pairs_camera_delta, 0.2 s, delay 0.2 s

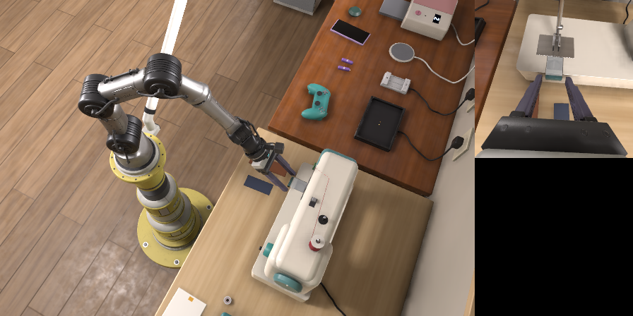R 155 68 1155, 63 59 51, -45 81 -38, 48. Camera 1145, -1 -43 -90

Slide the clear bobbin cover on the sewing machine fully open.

position x=+0 y=-1 z=+0 rotation rx=-0.1 ry=+0.0 rz=-0.1 grip=-21
